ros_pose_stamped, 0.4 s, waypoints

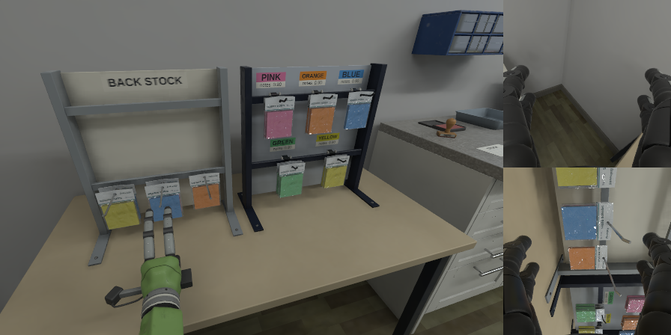R 547 154 118, 98 20 0, 0 0 100, 126, tips 18 -72 147, 18 72 147, -18 71 147, -18 -71 147. L 325 587 371, 52 83 -20, 85 -48 21, 126, tips 18 74 147, 18 -74 147, -18 -74 147, -18 74 147. Base. Head -5 27. Camera 123 -6 510, 89 -8 -46, -9 -100 0
right_pose: {position: {x: 0.5474, y: 0.1536, z: 0.1185}, orientation: {x: 0.450, y: 0.547, z: 0.547, w: 0.446}}
right_gripper: {position: 0.1261}
right_thumb: {thumb_x: 0.0184, thumb_y: -0.0717, thumb_z: 0.1470}
right_index: {index_x: 0.0184, index_y: 0.0718, index_z: 0.1471}
right_middle: {middle_x: -0.0184, middle_y: 0.0711, middle_z: 0.1465}
right_ring: {ring_x: -0.0184, ring_y: -0.0711, ring_z: 0.1470}
left_pose: {position: {x: 0.3246, y: 0.5870, z: 0.3709}, orientation: {x: -0.634, y: -0.446, z: -0.581, w: 0.246}}
left_gripper: {position: 0.1261}
left_thumb: {thumb_x: 0.0184, thumb_y: 0.0740, thumb_z: 0.1466}
left_index: {index_x: 0.0184, index_y: -0.0741, index_z: 0.1465}
left_middle: {middle_x: -0.0184, middle_y: -0.0741, middle_z: 0.1465}
left_ring: {ring_x: -0.0184, ring_y: 0.0741, ring_z: 0.1465}
base: {forward: 0.0000, left: 0.0000, turn_left: 0.000}
head: {pan: -0.087, tilt: 0.472}

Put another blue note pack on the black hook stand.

right_pose: {position: {x: 0.6890, y: 0.1832, z: 0.1173}, orientation: {x: 0.447, y: 0.549, z: 0.548, w: 0.445}}
right_index: {index_x: 0.0184, index_y: 0.0715, index_z: 0.1466}
right_middle: {middle_x: -0.0184, middle_y: 0.0711, middle_z: 0.1466}
left_pose: {position: {x: 0.3246, y: 0.5872, z: 0.3707}, orientation: {x: -0.634, y: -0.446, z: -0.581, w: 0.246}}
base: {forward: 0.0001, left: 0.0000, turn_left: 0.000}
head: {pan: -0.088, tilt: 0.474}
